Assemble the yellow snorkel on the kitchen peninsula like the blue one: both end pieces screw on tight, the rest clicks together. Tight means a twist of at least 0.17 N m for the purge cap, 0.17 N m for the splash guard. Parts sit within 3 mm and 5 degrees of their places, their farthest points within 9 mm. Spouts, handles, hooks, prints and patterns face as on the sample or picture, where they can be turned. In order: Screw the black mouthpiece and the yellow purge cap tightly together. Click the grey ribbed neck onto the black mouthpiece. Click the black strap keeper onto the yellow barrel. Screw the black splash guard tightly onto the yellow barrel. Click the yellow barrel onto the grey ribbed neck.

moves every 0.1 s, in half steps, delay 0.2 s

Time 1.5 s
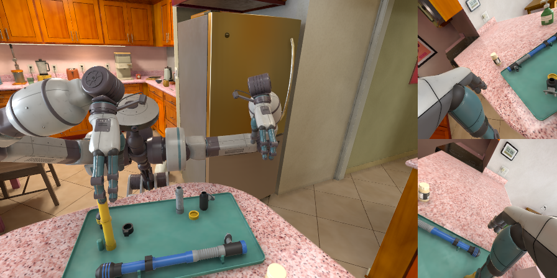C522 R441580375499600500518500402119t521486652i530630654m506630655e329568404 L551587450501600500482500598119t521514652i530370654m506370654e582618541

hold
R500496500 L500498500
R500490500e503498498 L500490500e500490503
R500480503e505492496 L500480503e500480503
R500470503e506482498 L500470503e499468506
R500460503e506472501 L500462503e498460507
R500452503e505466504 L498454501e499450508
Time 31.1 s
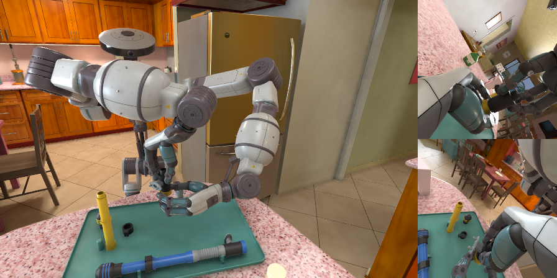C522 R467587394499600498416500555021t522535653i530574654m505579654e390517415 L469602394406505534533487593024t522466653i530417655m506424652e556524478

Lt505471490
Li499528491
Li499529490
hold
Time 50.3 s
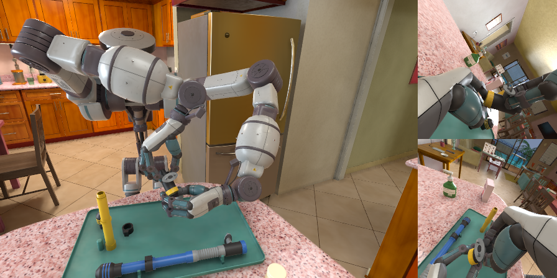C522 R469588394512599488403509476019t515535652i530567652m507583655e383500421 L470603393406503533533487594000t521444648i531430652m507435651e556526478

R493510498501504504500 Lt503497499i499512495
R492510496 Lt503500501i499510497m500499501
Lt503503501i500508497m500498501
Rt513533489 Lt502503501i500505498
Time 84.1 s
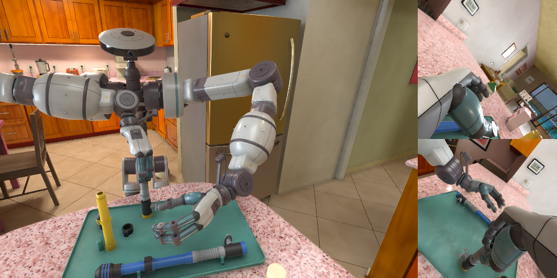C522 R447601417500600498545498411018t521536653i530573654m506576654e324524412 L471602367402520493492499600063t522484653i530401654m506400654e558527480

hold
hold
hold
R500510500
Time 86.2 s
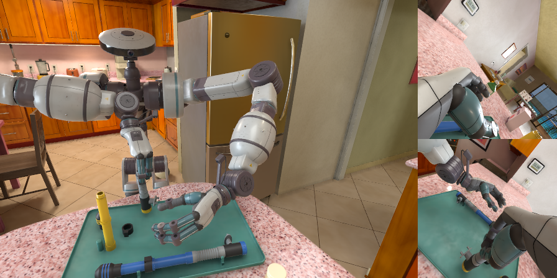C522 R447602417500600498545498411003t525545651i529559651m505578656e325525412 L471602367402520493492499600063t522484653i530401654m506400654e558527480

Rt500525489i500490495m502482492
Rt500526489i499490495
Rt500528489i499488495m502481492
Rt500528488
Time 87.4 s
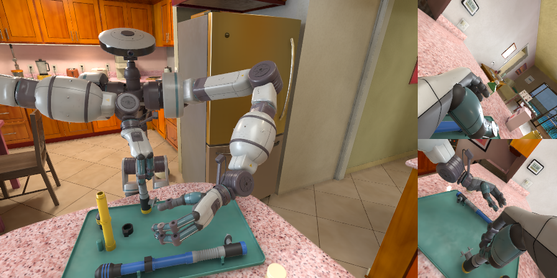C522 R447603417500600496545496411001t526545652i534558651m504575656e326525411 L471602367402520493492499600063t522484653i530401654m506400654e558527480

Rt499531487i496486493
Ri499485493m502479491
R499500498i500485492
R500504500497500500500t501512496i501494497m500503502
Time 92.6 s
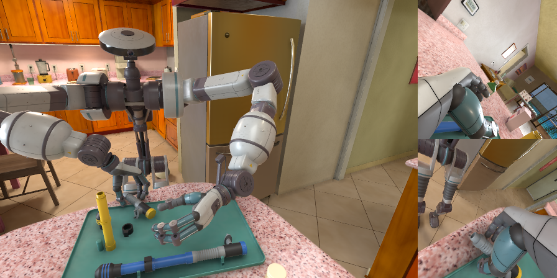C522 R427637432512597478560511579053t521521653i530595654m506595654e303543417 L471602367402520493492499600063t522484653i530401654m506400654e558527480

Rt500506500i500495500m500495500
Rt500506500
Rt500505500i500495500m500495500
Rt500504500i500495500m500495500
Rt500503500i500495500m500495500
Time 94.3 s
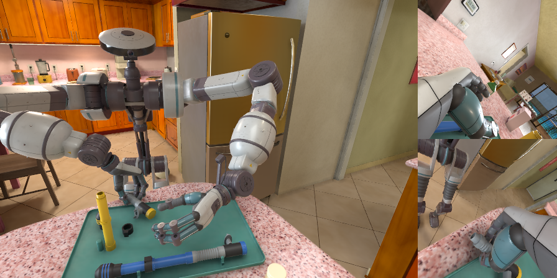C522 R427637432512597478560511579022t521536653i530577654m506579654e303543417 L471602367402520493492499600063t522484653i530401654m506400654e558527480

hold
hold
hold
R500474500
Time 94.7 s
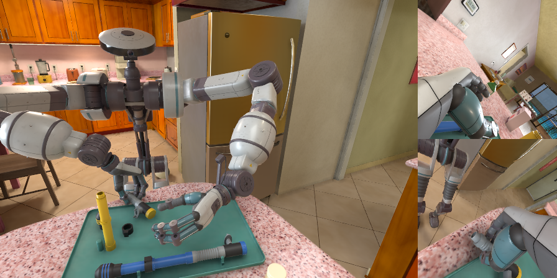C522 R427637432512597478560511579020t522537653i529577654m506579654e303543417 L471602367402520493492499600063t522484653i530401654m506400654e558527480

R502448499502506503500e499468506
R512436496513524513500e517448499
R527442492524544522500e538444491
R542450485531556524500e552454485
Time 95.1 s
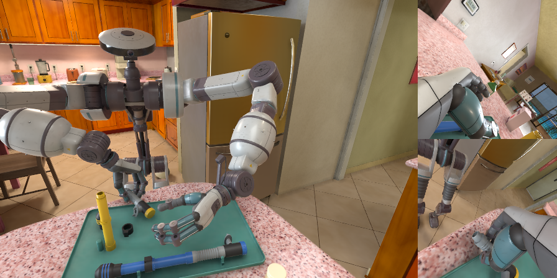C522 R427632432511597478561511578020t522537653i529577654m506579654e302540418 L471602367402520493492499600063t522484653i530401654m506400654e558527480

R548458481534558522500e552464485
R551466478536558518500e547478486
R550470479538556513500e537488489
R547472479537556509500
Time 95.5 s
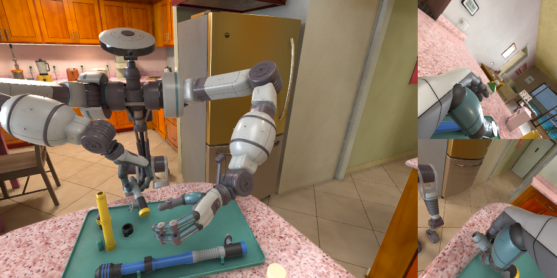C522 R433622430491600498583509554020t522537653i529577654m506579654e311530415 L471602367402520493492499600063t522484653i530401654m506400654e558527480

R543478480539556505500
R538480481540556502500e498514497
R538482481540556499500e492514499
R537480482539556495500e480518503
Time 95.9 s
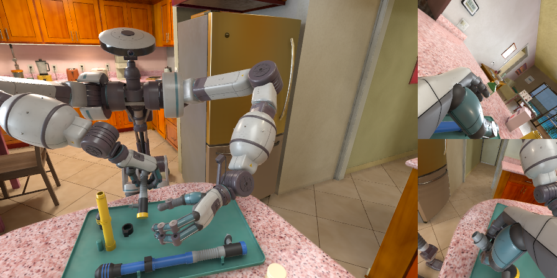C522 R443616428488595530598507519020t522537653i529577654m506579654e317530413 L471602367402520493493499600063t522484653i530401654m506400654e557527479

R535482483540556489500e471524505
R532482486537556486500e463530508
R530484487537556482500e456546509
R531482488534556479500e456546511
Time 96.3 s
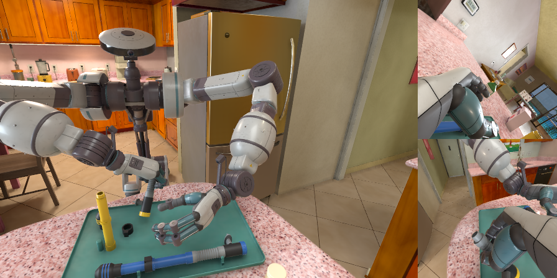C522 R452611425507582557598505482020t522537653i529577654m506579654e315533413 L471602367402520493492499600063t522484653i530401654m506400654e558527480

R533484487534556476500e462544509
R537480489531556471500e472532509
R538488493528554471500
R533500497524554466500
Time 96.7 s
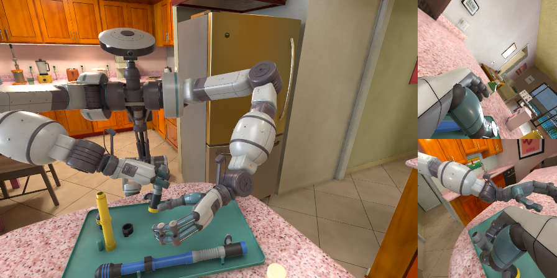C522 R460606422541562567584502446020t522537653i529577654m506579654e307541415 L471602367402520493492499600063t522484653i530401654m506400654e558527480

R526516500520552467500
R512536503515540473500
R504538502508526484500
R500528503504512492500
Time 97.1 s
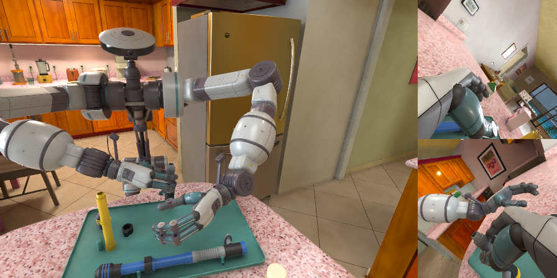C522 R469605421575538554558499419020t522537653i529577654m506578654e306546415 L471602367402520493492499600063t522484653i530401654m506400654e558527479

R501510502
hold
hold
hold
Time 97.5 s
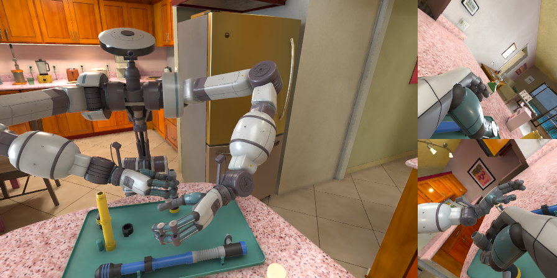C522 R470610420584530546548499412020t522537653i529577654m506578654e307553414 L471602367402520493492499600063t522484653i530401654m506400654e558527480

hold
R500504503
R501506504498500501500
R501508504497500502500
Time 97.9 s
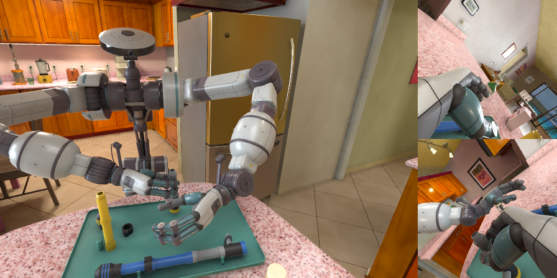C522 R470610421584530546548499413020t522537653i529577654m506578654e307553414 L471602367402520493492499600063t522484653i530401654m506400654e558527480

R502506503496500501500
R501508502
R501510502
R500508500
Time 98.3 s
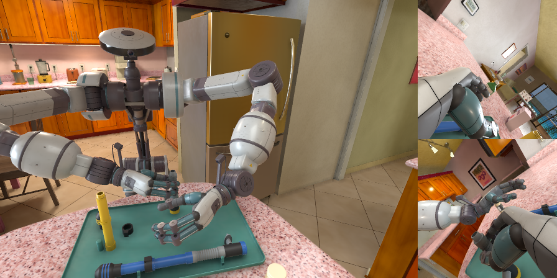C522 R470611421583531545548497413020t522537653i529577654m506578654e308553413 L471602367402520493492499600063t522484653i530401654m506400654e558527480

R500506500
hold
hold
R497504500t501517496i500489497m500493498
Rt499500500i500499500m500499500
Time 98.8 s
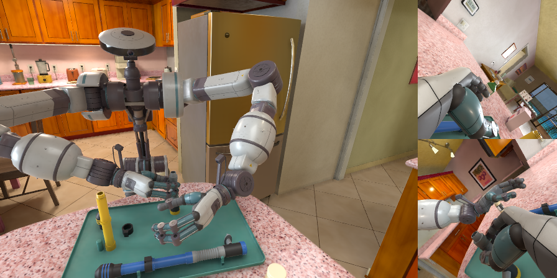C522 R470613421584531545548497413020t522538653i529577654m506578654e308554413 L471602367402520493492499600063t522484653i530401654m506400654e558527480

Rt500499500i500501500m500501500
R499502498
R499502498t500500499i500501499m500501499
Rm500501500
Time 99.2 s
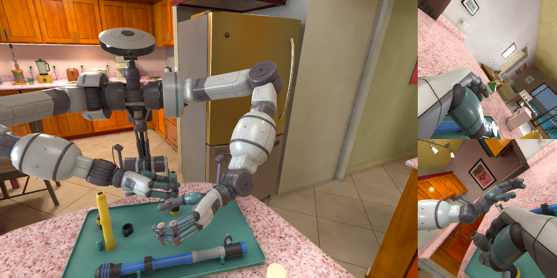C522 R470613421584531545548497413024t522535653i529579655m506580655e308555413 L471602367402520493492499600063t522484653i530401654m506400654e558527479

Rt499496500i500505500m500505500
Rt499491500i500510500m500509500
Rt499489501i500511501m500509500
Rt499494500i500507500
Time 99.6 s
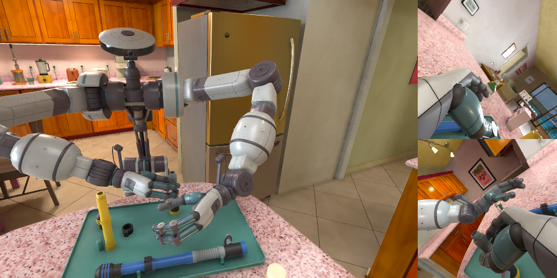C522 R470613421584531545548497413028t522533653i529582654m506583655e308555413 L471602367402520493492499600063t522484653i530401654m506400654e558527480

hold
R496498498
R481494492
R463486481500500503500
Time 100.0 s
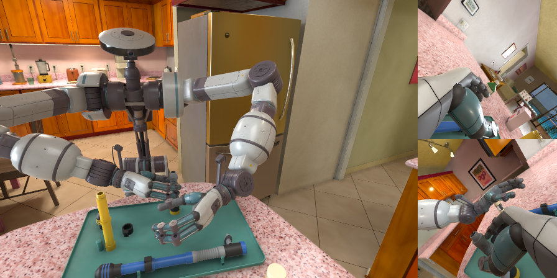C522 R470613421584531545548497413044t521526653i529590654m506590655e308555414 L471602367402520493492499600063t522484653i530401654m506400654e558527480

R441478470495492509500
R428474465489482519500
R425484472480472530500
R431496483472464539500
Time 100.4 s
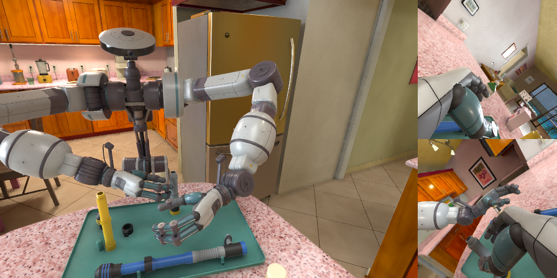C522 R461610417581536547552497414044t521526653i529591654m506591655e300552417 L471602367402520493492499600063t522484653i530401654m506400654e558527480

R440508494466458541500
R446516496463456541500
R455518494461456538500
R463516485456456534500e528444494
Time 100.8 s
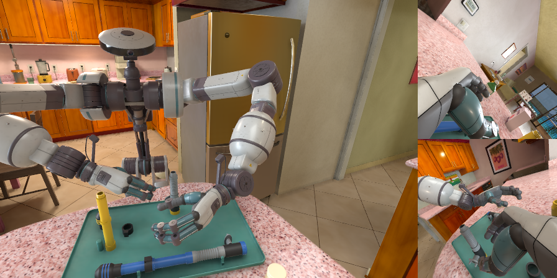C522 R446611414555563554572497430044t521526653i529591654m506591655e292540423 L471602367402520493492499600063t522484653i530401654m506400654e557527480

R474518477453456531500
R483518468454456528500
R490520457451458525500
R492526451449458519500e542474485
